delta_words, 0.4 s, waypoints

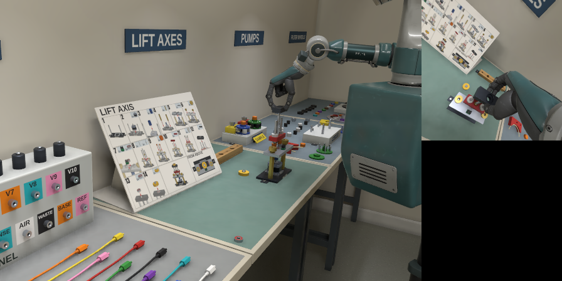R 244 261 1384, 1 100 -6, -89 3 46, 25, tips 15 26 124, 24 66 126, 7 66 126, -10 43 56, -22 42 51. Base. Camera 504, 1 27 96, 100 -5 0

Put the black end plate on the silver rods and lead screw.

R down 7 near 1 tipaway 0 close 14t501520494i499490498m499488496r500500500l501500500 B500500500
